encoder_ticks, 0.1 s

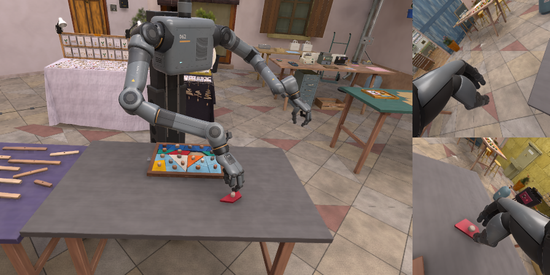R joints 23 36 -49 88 12 -53 54, 599 -163 71, -1 1 -100, 100 3 -1, 28, tips 17 25 124, 26 69 125, 6 69 125, -13 40 67. L joints -1 69 -25 105 29 -47 58, 532 440 151, 1 0 -100, -96 -28 -1, 27, tips 17 -25 123, 25 -68 125, 6 -69 125, -13 -40 67. Torso joints 708. Base. Camera 1042 -734 674, -64 60 -49, 66 75 6
2308,2454,1489,3053,2187,1442,2668,28,17,25,124,26,69,125,6,69,125,-13,40,67,2032,2833,1764,3247,2373,1514,2707,27,17,-25,123,25,-68,125,6,-69,125,-13,-40,67,708,0,0,2048

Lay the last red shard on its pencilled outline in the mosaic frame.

2311,2408,1492,2991,2135,1438,2721,27,17,25,124,25,69,125,6,69,125,-13,40,67,2032,2833,1764,3247,2373,1514,2707,27,17,-25,123,25,-69,125,6,-69,125,-13,-40,66,708,0,0,2048
